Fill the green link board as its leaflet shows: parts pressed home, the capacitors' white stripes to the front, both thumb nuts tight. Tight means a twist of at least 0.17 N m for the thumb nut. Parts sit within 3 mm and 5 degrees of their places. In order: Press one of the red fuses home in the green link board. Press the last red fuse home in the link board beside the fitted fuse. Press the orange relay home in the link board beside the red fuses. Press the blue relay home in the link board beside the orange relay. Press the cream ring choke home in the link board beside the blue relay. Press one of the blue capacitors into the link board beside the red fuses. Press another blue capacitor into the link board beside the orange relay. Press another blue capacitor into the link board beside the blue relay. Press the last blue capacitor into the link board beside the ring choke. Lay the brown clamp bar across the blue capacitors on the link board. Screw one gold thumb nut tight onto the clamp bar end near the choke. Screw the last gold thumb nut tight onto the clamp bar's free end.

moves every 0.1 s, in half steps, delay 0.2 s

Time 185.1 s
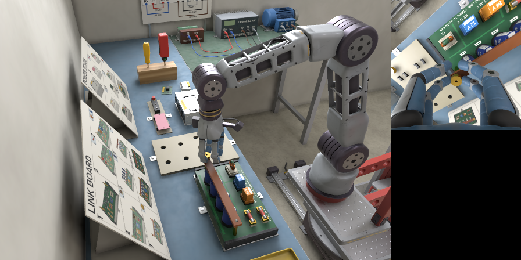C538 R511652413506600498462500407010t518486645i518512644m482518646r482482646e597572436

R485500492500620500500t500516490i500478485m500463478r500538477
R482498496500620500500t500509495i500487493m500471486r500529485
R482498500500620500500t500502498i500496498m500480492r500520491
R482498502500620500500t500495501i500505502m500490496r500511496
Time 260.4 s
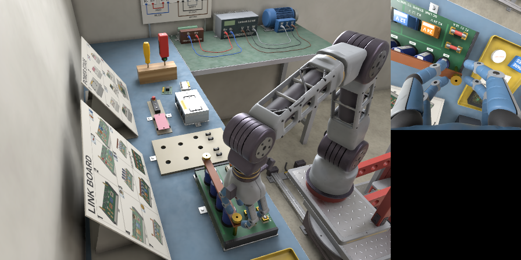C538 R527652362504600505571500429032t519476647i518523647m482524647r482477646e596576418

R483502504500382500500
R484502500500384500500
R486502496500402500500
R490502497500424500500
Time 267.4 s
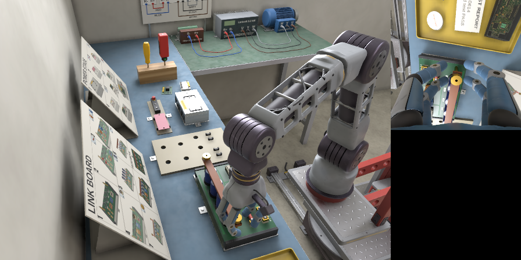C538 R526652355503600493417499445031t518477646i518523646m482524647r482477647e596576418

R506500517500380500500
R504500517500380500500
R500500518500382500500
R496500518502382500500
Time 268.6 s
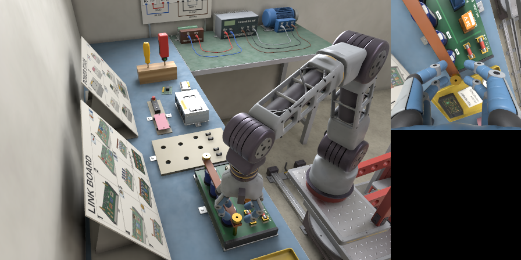C538 R524652363500600506600500495031t518477646i518523646m482524647r482477647e596576418

R492502497500442500500
R496500497500472500500
hold
hold
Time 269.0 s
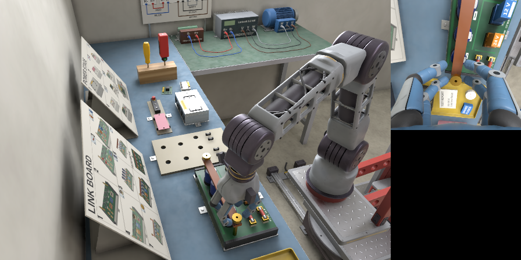C538 R522653363497600505588500548031t518477646i518523646m482524647r482477647e596576418

hold
Rt500503500i500497500m500497500r500504500
R502500500500502502500t500505500i500495500m500495500r500505500
R502500500500504502500m500495500r500505500
R502498500500510500500t500505500i500495500m500495500r500505500
R504500503500530500500t500501500i500499500m500499500r500502500
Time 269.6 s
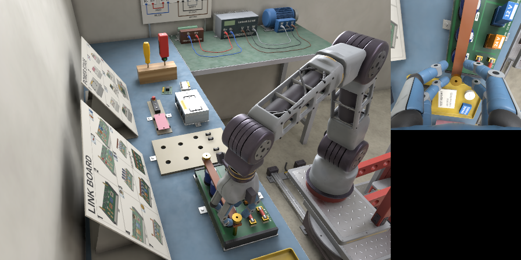C538 R522653363496600505588501547024t518480646i518520647m482520647r482480647e596576418

R508500503500554500500t500508497i500488495m500487495r500514495
R512500504500582500500t500519491i500472486m500471486r500530485
R514500502502604500500t500528484i500461475m500459474r500543472
R516498498502616500500i500471480m500459472r500543471
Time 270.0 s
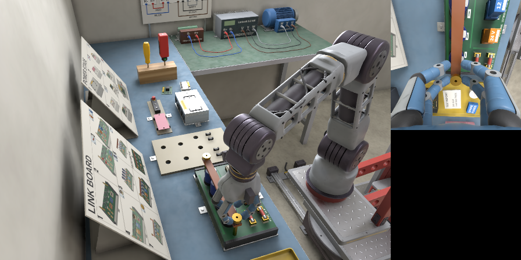C538 R522653363497600506596501529015t518484646i518515645m482517646r482482647e596576418

R517498496500620500500t500514492i500481489m500465480r500536479
R515498492500620500500t500507496i500490495m500473487r500528486
R513498490500620500500t500501499i500499500m500482493r500519492
R510498487500620500500t500494502i500508503m500492497r500509497
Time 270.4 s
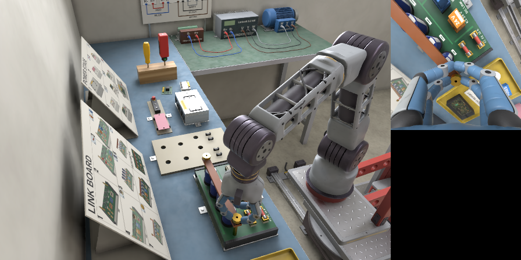C538 R526653363503600506584501446000t518493642i518503640m482516645r482483646e596576417

R508498485500620500500t500490503i500514505m500498499r500503499
R504498482500620500500
R502500482500620500500t500506497i500492496m500482492r500518492
R496500483500620500500t500522489i500471483m500465481r500535480
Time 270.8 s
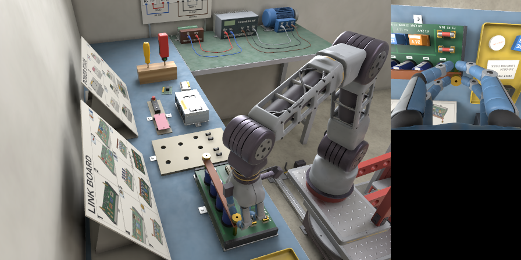C538 R528653360506600502526500404007t518487644i518510643m482518646r482483646e596576417

R492500485500618500500t500528483i500462473m500456470r500544469
R490498487500618500500t500519488i500473481r500543471
R487498488500620502500t500513492i500482488m500463478r500537478
R485498492500620502500t500507496i500490494m500471485r500529485
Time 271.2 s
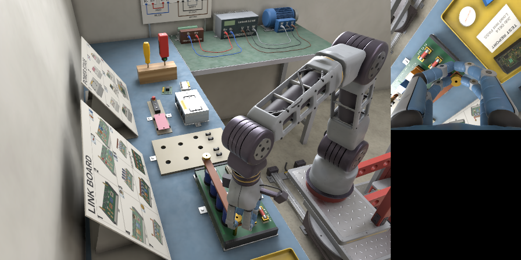C538 R527653357506600496447500415000t518493641i518503639m482516645r482484645e595576417

R484498496500620502500t500500499i500499499m500479491r500521491
R484498500500620500500t500494502i500508504m500489496r500511496
R484498502500620500500t500488504i500516506m500498499r500502499
R483500506500620500500
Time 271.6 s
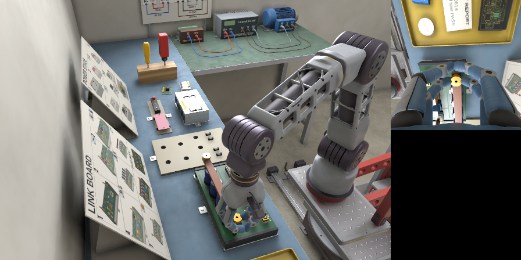C538 R524653355501600492402500483000t518492641i518503639m482517645r482484645e596576418

R485500508500620500500t500507497i500491496m500479491r500520491
R486500512500620500500t500524488i500469482m500463479r500537479
R490500513500620500500t500529483i500462473m500456470r500544470
R494500515502618500500t500518489i500475482m500457471
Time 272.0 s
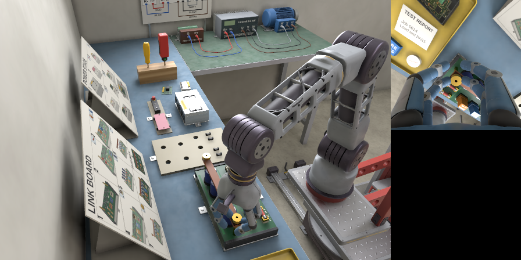C538 R521653356496600493421501561015t518484644i518514644m482517645r482483646e596576418

R498498516502618500500t500512493i500483489m500463478r500537478
R500498518500620500500t500506497i500491495m500471485r500529485
R504498517500618500500t500499500i500499500m500479491r500521491
R506500513500600500500t500493503i500508504m500489496r500512496
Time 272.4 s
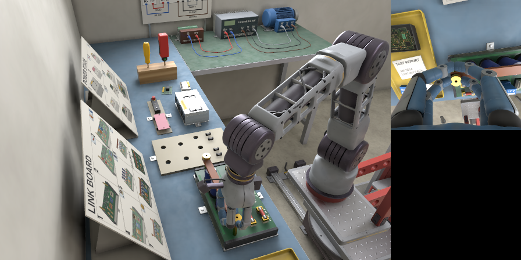C538 R519653359492600499502501600000t518493640i518503638m482516645r482484645e596576418

R507500509500574500500t500487505i500517507m500498500r500502500
R503500504500542500500t500495502i500507503m500490496r500510496
R502500502t500513494i500483491m500471486r500529486
Rt500528484i500463475m500457472r500544471
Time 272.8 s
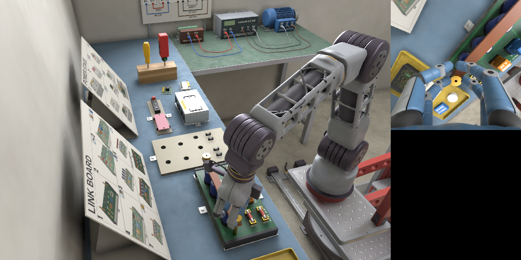C538 R520653362493600503561502579015t518483644i518514644m482518646r482482646e596575418

Rt500524486i500468478m500456471r500544470
Rt500516490i500479486m500460474r500541473
Rt500510495i500487493m500467482r500534481
Rt500506496i500491495m500471484r500530484
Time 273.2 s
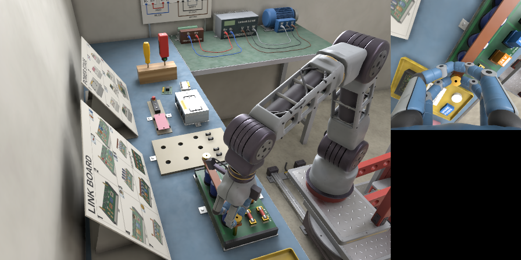C538 R520653362493600504563501578000t518492640i518502638m482516645r482483645e596575418

Rt500499500i500501500m500481491r500520491
R500500500500498500500t500487504i500516506m500497498r500504498
R500500498500496500500t500481506i500525508m500507501r500494501
R500500498500488500500i500521507m500507502r500493501
R497498496500466500500t500493502i500511503m500507502r500493501
R495498493500440500500i500503501m500503501r500497501
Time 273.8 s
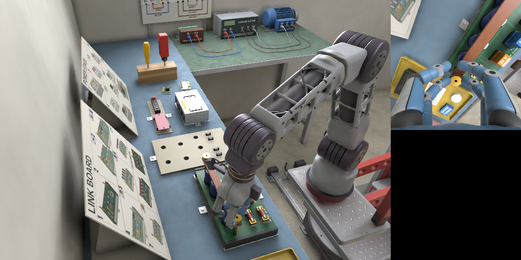C538 R520653362493600503561501579028t518477645i518520645m482520646r482480646e596575418

R493498489500412500500t500501500
R496498485500392500500t500502500i500499500r500501500
R500498482500382500500
R504498482500380500500i500498500
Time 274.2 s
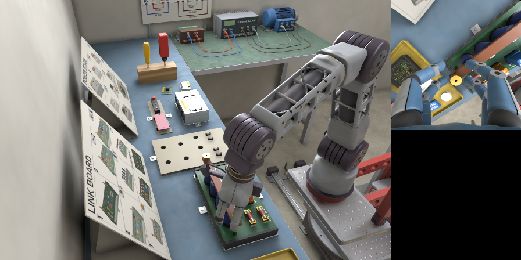C538 R519652360492600500519501598037t518474646i518526647m482524647r482476647e596576418

R506500485500382500500
R508500487500382500500
R512500487500380500500t500501501
R515500490500380500500i500499500
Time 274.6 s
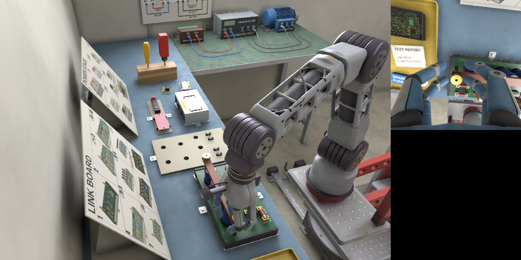C538 R520652357493600495449501586034t518475646i518525647m482524647r482476647e596576418

R517500494500380500500t500501500
R518500498500380498500
R518500502500380498500
R516500504500382498500
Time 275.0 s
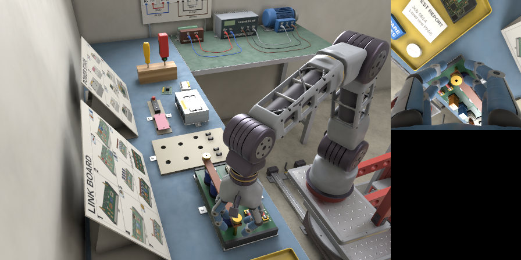C538 R523652355498600492402500520032t518476647i518524647m482524647r482476647e596576418

R515500508498382500500
R513500512498380500500
R510498515500380500500
R506500515500380500500
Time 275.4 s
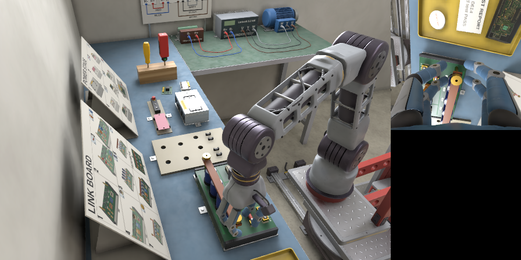C538 R527652356505600494426499433032t518476647i518524647m482524647r482476647e596576418

R504500515500380500500
R502500516500382500500
R498500516500382500500
R494500517500380500500
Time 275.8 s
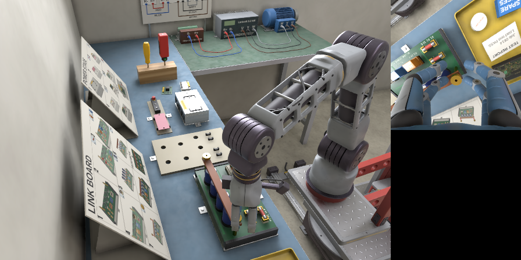C538 R528652359507600499500499400032t518476647i518524647m482524647r482476647e596576418

R490500515500380500500
R488500513500380500500
R485502508500382500500
R483502506500382500500
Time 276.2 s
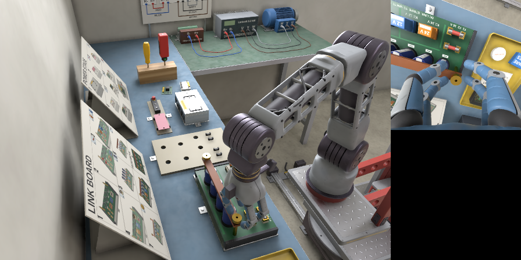C538 R527652362504600505574500433032t518476647i518524647m482524647r482476647e596576418

R484502502500380502500
R484502500500386502500
R488502498500406500500
R490502497500432500500
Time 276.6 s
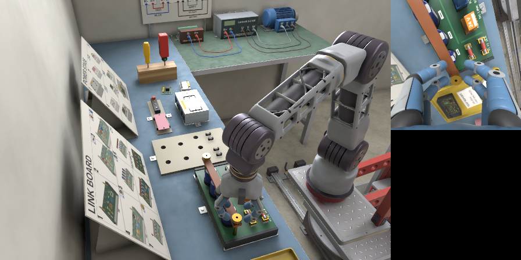C538 R524653363500600506600501499032t518476647i518524647m482524647r482476647e596576418

R496500497500462500500
hold
R500500500
hold
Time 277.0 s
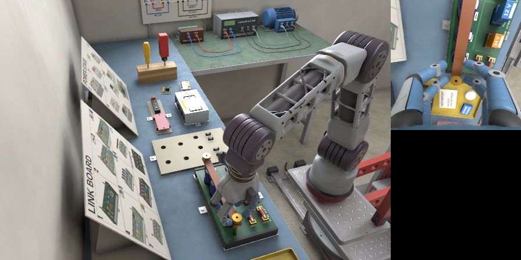C538 R522653363496600505588501548032t518476647i518524647m482524647r482476647e596576418

Rt500501500i500499500m500498500r500501500
R500502500500502500500t500504500i500495500m500495500r500505500
Rt500505500i500495500m500494500r500505500
R500500500500504500500t500505500i500494500m500494500r500505500
R500500500500506500500t500505500i500495500m500495500r500505500
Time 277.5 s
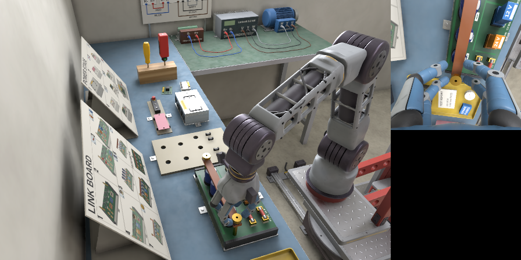C538 R522653363496600506588501548025t518480647i518520647m482520647r482480647e596576418

R502500502500522500500t500505498i500492497m500490496r500509497
R506500503500546500500t500515493i500477489m500475488r500525489
R510500503500576500500t500523487i500467479m500462477r500537478
R514500502500600500500t500518490i500475484m500464478r500536479
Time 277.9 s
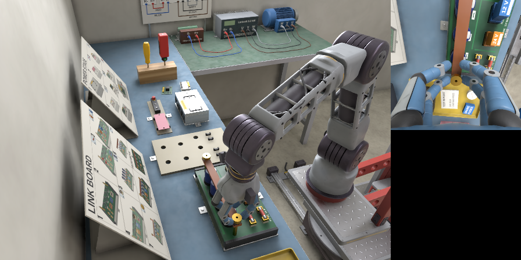C538 R522653363497600506594501533004t518489644i518508643m482517647r482483646e596576418

R516500498500614500500t500510495i500486492m500469483r500530484
R517498496500618500500t500502498i500496498m500478490r500521490
R515498492500620500500t500495502i500505503m500488496r500511496
R513498490500620500500t500490503i500513505m500496499r500503499
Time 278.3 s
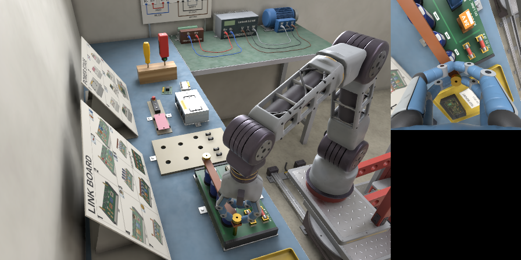C538 R525653363501600506595501470000t518492642i518503640m482517646r482483646e596576418

R510500487500620500500m500496499
R508500485500620500500t500502499i500497499m500485494r500515495
R504500484500620500500t500519491i500475486m500467482r500532483
R502500482500620500500t500529483i500462472m500454468r500545469
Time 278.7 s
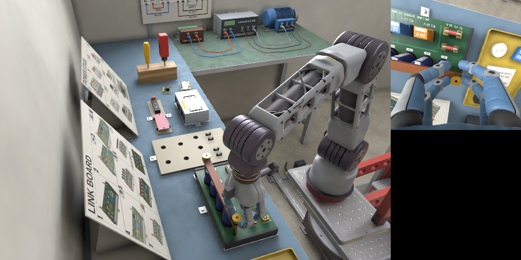C538 R528653361506600503542500409014t518483645i518513645m482518647r482482646e596576418

R498500484500620500500t500521487i500472479m500456469r500543470
R494498483500618500500t500513493i500482489m500463478r500536479
R490498487500618500500t500506496i500491495m500471485r500528486
R487498488498620500500t501500500i500499500m500480491r500519492
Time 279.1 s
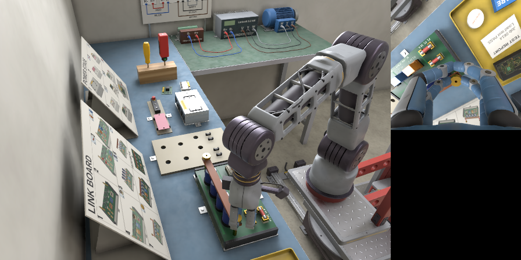C538 R528653357506600497461500408000t518492641i518502639m482516646r482484645e596576417

R485498490500620500500t500493503i500508504m500489497r500510497
R485498494500620500500t500489504i500515506m500497499r500503499
R484500496500620500500t500493502i500511504m500494498r500505498
R484500500500620502500t500511495i500487493m500475488r500525488
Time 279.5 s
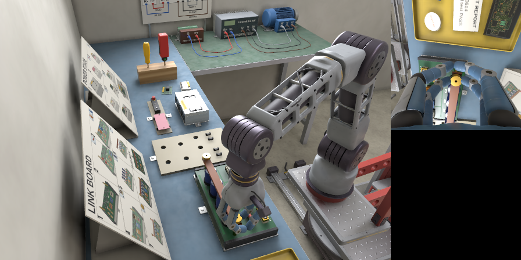C538 R525653355503600493406500467003t518488643i518506642m482517646r482483646e595576417

R483500504500620500500t500526486i500466478m500459474r500540475
R485500508500620500500t500527485i500464475m500455469r500545470
R487498510500620500500t500515491i500478486m500459474r500540475
R488498513502618500500t500509495i500487493m500467482r500532483
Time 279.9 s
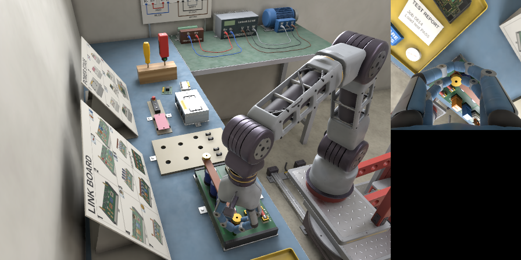C538 R521653355496600493418501557000t518492641i518502639m482516646r482484645e596576418

R492498515502618500500t500503498i500496498m500475488r500524489
R496498516500620500500t500496501i500504502m500484494r500515494
R500498518500620500500t500489504i500514506m500494499r500505499
R502500516500620500500t500489504i500515506m500496499r500503499
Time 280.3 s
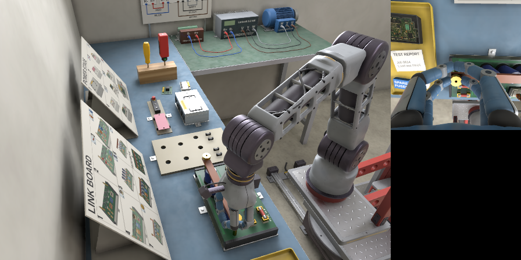C538 R519653358492600498486501599000t518490641i518503640m482517646r482483646e596576418

R504500515500606500500t500501499i500499499m500484493r500515494
R505500511500584500500t500519490i500475485m500466481r500534482
R505500507500552500500t500530483i500461472m500454467r500545469
R502500502502524500500t500521488i500472480m500455469
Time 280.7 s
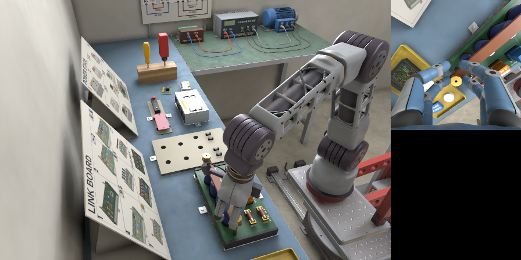C538 R520653362493600503555502584000t518490641i518505640m482517646r482483646e596576418

Rt500515492i500480487m500459474r500540475
Rt500508496i500488494m500467483r500532483
Rt500502499i500496499m500475489r500524489
Rt500495502i500505503m500484494r500515495
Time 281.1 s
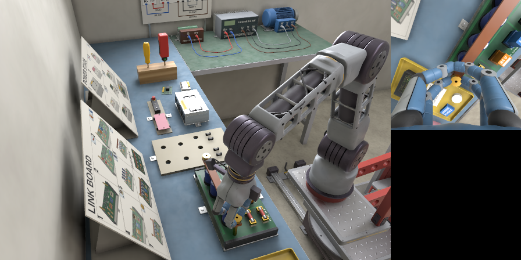C538 R520653362493600504563501577000t518492641i518502639m482516646r482484645e596576418

Rt500493503i500509504m500488496r500510497
Rt500491503i500512505m500493498r500506498
R500500500500498500500t500489503i500516505m500501499r500499500
R500500498500496500500t500489503i500516504m500506500r500494501
R498500498500490500500t500493502i500511502m500506500r500494500
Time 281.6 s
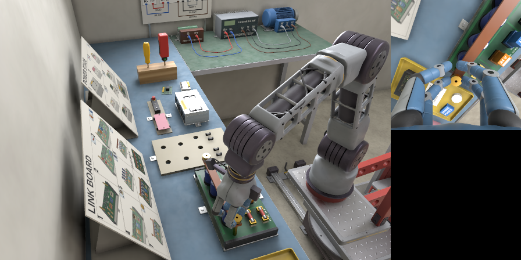C538 R520653362493600504563501577010t518485644i518510643m482517646r482483646e596576418

R497500496500470500500t500497501i500505501m500505501
R495498493500444500500m500502500r500498500
R495496489498414500500t500501500
R496496485498394500500i500499500
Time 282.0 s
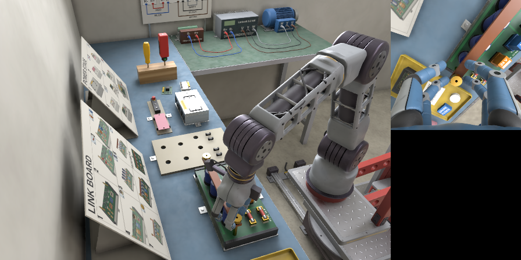C538 R520653361493600503551501586035t518474646i518525647m482524647r482477646e596576418

R500498484500384500500
R502500482500382500500
R506500485500382500500t500501500i500499500
R508500485500382500500
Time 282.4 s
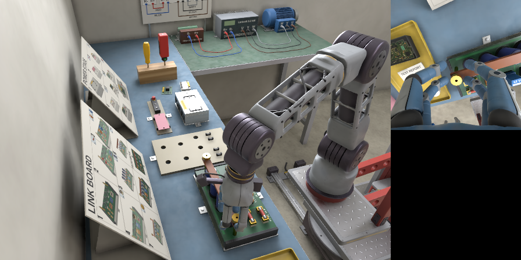C538 R519652358492600498481501598033t518475646i518525647m482524646r482476647e596576418

R512500487500382500500
R513500490500382500500
R517500494500382500500
R518500498500382500500
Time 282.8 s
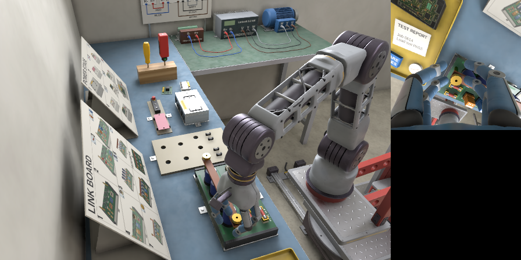C538 R521652355496600493415500553032t518476646i518524647m482524646r482476647e596576418

R518500502500382498500
R516500504500382498500
R513500506498382500500
R513500510498382500500
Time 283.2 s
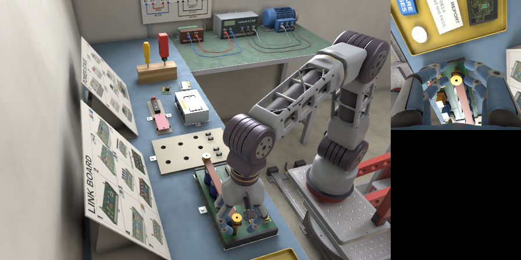C538 R525652355502600493404500473032t518476646i518524647m482524646r482476647e596576418

R510500513500382500500
R508500515502382500500
R506500517500382500500
R502500516500382500500
